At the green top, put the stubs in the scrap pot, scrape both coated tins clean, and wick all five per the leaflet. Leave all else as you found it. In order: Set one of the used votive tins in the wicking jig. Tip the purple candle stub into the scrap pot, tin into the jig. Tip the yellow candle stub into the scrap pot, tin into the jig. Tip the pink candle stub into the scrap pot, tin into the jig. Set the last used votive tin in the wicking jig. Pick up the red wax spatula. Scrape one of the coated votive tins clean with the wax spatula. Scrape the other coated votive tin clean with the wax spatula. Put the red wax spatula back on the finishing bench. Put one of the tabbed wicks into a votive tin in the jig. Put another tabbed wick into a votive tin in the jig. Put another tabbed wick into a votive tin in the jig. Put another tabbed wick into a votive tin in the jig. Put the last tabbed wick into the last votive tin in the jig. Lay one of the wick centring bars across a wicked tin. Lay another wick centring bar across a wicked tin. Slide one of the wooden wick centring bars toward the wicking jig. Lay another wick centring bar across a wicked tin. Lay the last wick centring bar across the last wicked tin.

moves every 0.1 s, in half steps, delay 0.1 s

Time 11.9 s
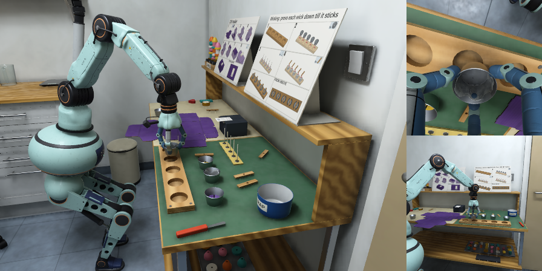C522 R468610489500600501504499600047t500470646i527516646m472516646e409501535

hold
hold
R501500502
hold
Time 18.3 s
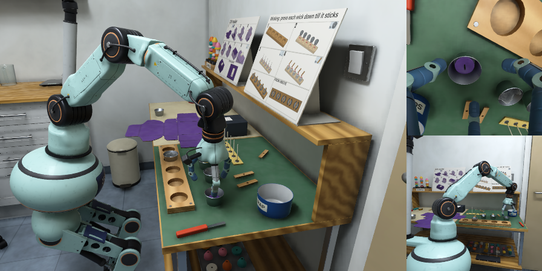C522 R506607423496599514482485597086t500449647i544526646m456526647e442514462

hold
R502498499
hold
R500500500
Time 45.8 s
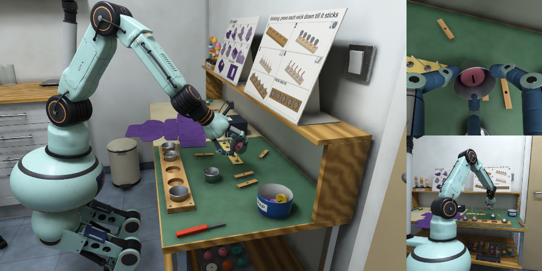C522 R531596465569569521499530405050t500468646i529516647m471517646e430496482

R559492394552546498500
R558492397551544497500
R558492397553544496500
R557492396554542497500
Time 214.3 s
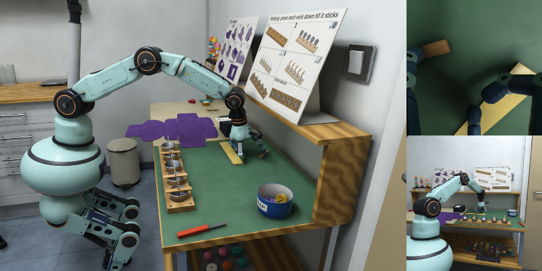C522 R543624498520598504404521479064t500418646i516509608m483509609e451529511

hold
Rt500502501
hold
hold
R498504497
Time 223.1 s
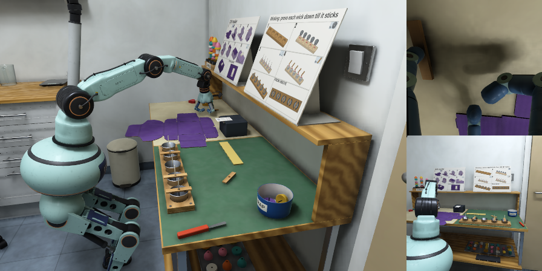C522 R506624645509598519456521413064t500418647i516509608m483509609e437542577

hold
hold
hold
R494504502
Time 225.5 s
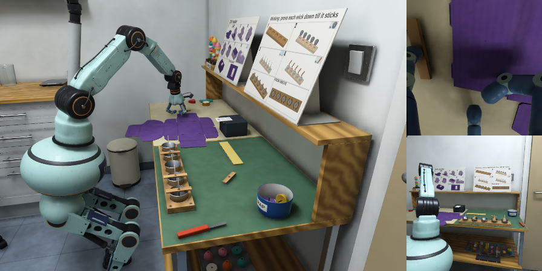C522 R463625642508598521467522408065t500416646i516509608m483509609e419511572

hold
R500502500
hold
R500500500
R500494500
R500486500
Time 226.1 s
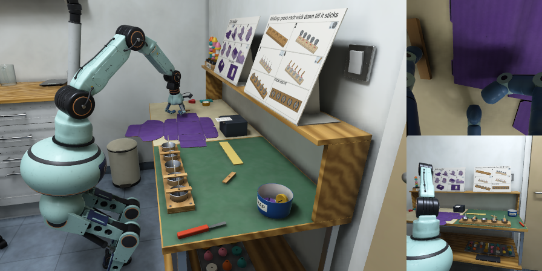C522 R462625642508598521467522408065t500416646i516509608m483509609e419511572

R501470502
R501458502
R500458500
R500468500
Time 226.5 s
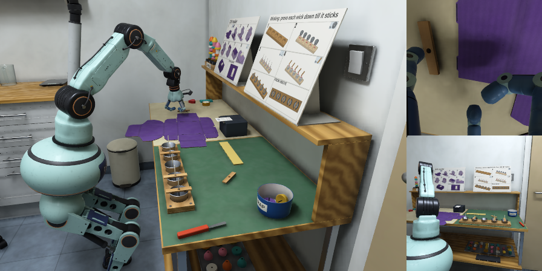C522 R462619642507598520467521408063t500419647i516509608m483509609e418508570

R503482501
hold
R500500500
hold
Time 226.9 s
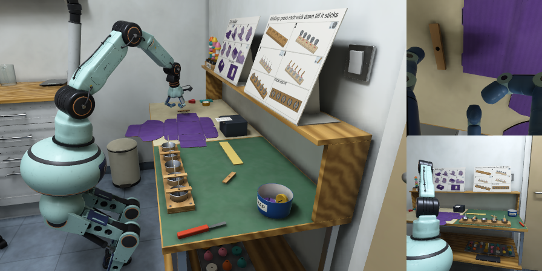C522 R462614642507598520467521408063t500419647i516509608m483509609e417506569

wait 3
R499502498
hold
R500500500
hold
hold
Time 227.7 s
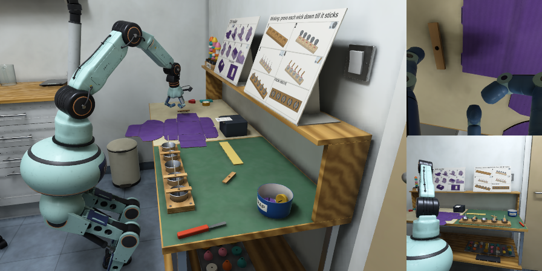C522 R462614642507598520467521408063t500419647i516509608m483509609e416506569

Ri501501504m499501504
Ri508505521m492505521
Rt500499500i529517537m471517536
Ri544525534m457525533
Ri546526518m454526517
hold
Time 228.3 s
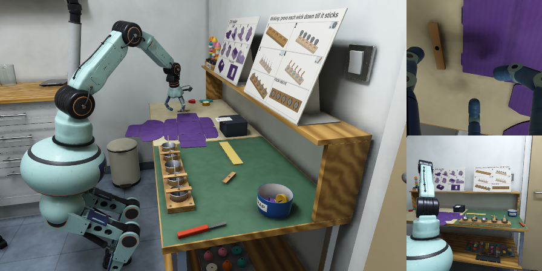C522 R462614642507598520467521408100t500418647i540523643m460523643e417506569

Ri515509499m485509499
Ri505503499m495503499
hold
R500500500498498501500t500513500i490494500m510494500
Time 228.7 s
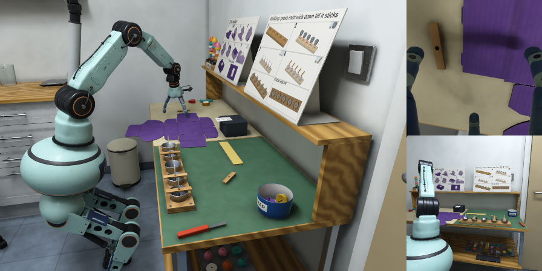C522 R462614642507598520467521408142t500418647i571541647m429541647e416506569

R501500502
R502502506497496499500i491495500m510494500
R503502508497494499500t500507499i492495499m509495499
R504502509497492499500t500506500i491495500m510495500
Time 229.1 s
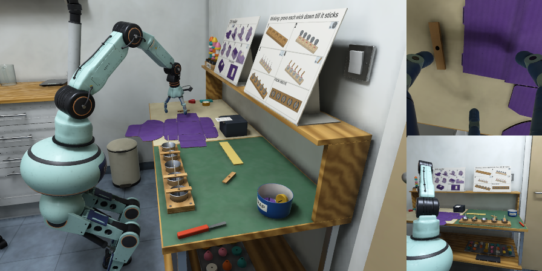C522 R462615643507598518469520407122t500431647i560535647m440534647e417507570

R504504509497490499500t500505500i491495500m510494500
R505504511497490499500t500506500i490494500m510494500
R505502511497492499500t500507500i491495500m510494500
R505502511497492499500t500508500i491495500m510494500
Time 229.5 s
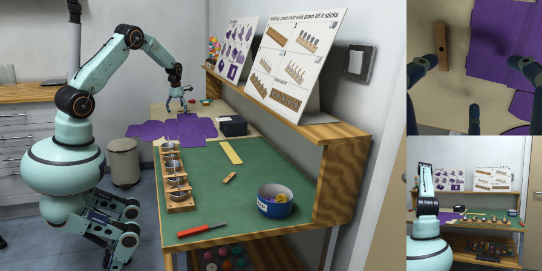C522 R463615645506598517476517405100t500438647i549528647m452528647e418510572

R504504509496490501500t500508500i490494499m510494497
R504504509496490501500t500508500i490494496m510494494
R504502509497492499500t500508500i490494492m510494490
R504504509497492499500t500508500i488493487m511494489
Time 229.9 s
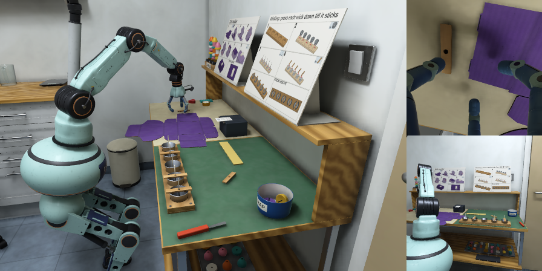C522 R464616647504599514482515403074t500448647i537521645m465520643e419512574

R503504512497490499500t500511494i490494489m510494491
R503502512496490498500t500512491i491495493m503498495
R505502511496492498500t500512488i497498497m502499498
R504504509496492501500t500513491i497499500m502499500
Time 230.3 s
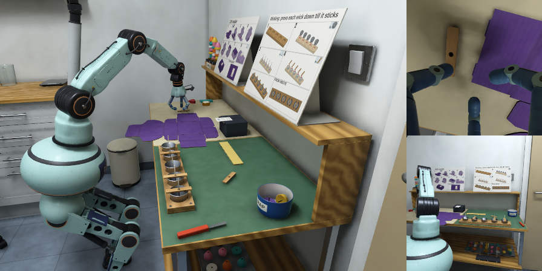C522 R465617649504599512489512401049t500462640i525514633m474515633e419515577

R504504509497490499500t500509495i499500500m501500500
R504504509497490499500t500504502i493496497m506496497
R504502509496492501500t500494504i499499500m501499500
R505502511497492502500t500498498
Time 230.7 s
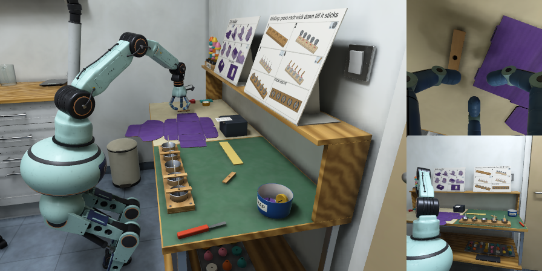C522 R466617651504599509496509401037t500471635i521513631m477513631e420518579

R505504511498492501500t500501496
R504504509497490499500t500504496
R504502509497490499500t500503499
R505504511496492501500t500503499i499500499m502499499
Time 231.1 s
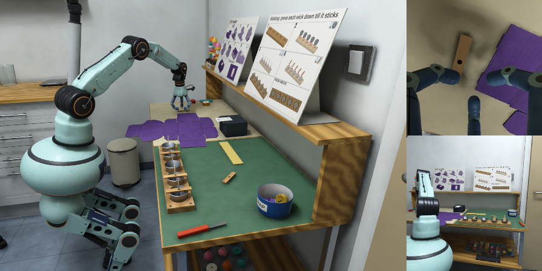C522 R467618653502600507503507400038t500471633i523513633m477513633e421522582

R505504511496492501500t500502500i501500500m500501500
R504504509498490501500t500501500
R504502509498490501500m499501500
R504502509496492501500
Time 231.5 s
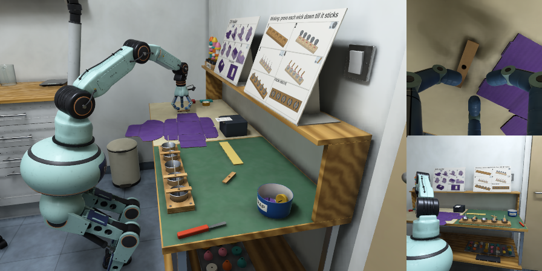C522 R468619656501600505510505401037t500473632i523513632m477514632e421526584

R505504511496492501500
R505504511497490499500
R504504509497490499500
R504502509498492501500
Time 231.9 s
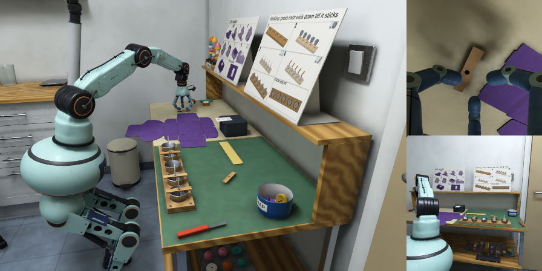C522 R469619658501600502516502401038t500473633i523513632m477514632e422531587

R504504509498492501500
R504502509497492499500
R502502506497494499500
R501502504
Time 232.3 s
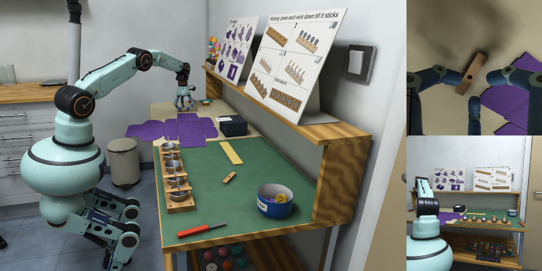C522 R470620660500600500522500402038t500473633i523513632m477514632e422536589

hold
hold
hold
R501504497
R501508497
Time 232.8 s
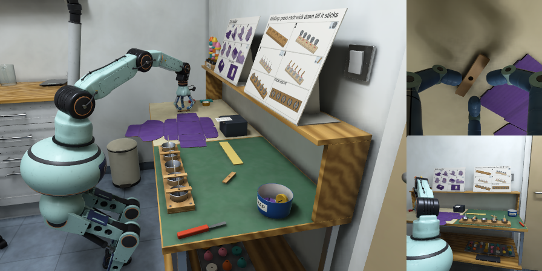C522 R470620660500600500523500403038t500473633i523513632m477514632e422537590

R499510498
R498514497
R499516498500502500500
R500516500
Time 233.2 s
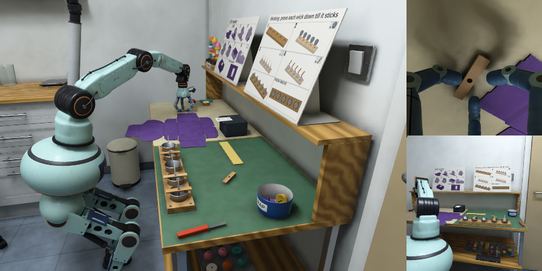C522 R469623659500600500522500403038t500473633i523513632m477514632e422537589

R500510500
hold
hold
hold
R500504500
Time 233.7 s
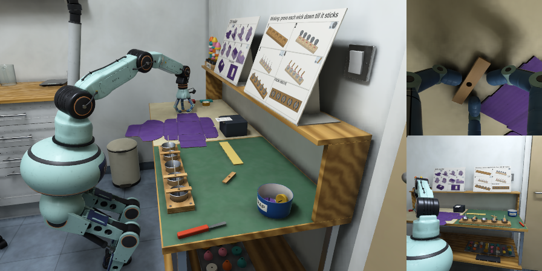C522 R470624659500600500522500402038t500473633i523513632m477514632e423538590

R500510500
R500512500
R500500500
Ri500501501m500500501
hold
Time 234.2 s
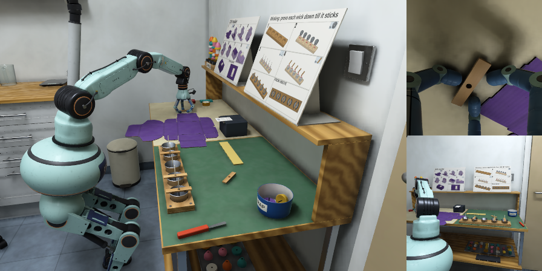C522 R470625659500600500522500402038t500473632i523513632m477514632e423538590

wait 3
Rt500502500i498499500m502498500
Rt500505500i496498500m504497500
Ri496497500
Rt500504500i496497500m504498500
Rt500503500i496497500m504498500
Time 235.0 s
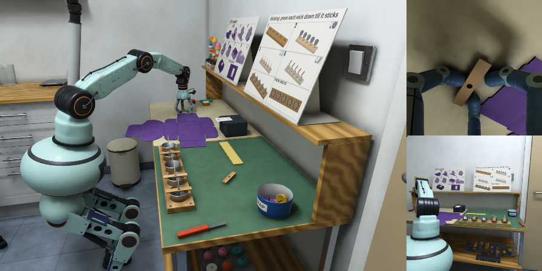C522 R470625659500600500522500402030t500477632i520511632m480511632e423538590

Ri496498500m504498500
R500502500t500503500i496498500m504498500
Rt500499500i496498500m504497500
Rt500498500i501500500m504497500
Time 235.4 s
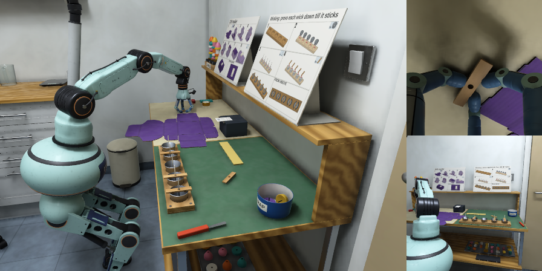C522 R470625659500600500522500402022t500480633i516509633m484510633e423538590

Ri501500500m504497500
Rt500501500i499499500m500500499
Rt500504499i495497498m501499499
R500504500t500505498i494496497m502499498
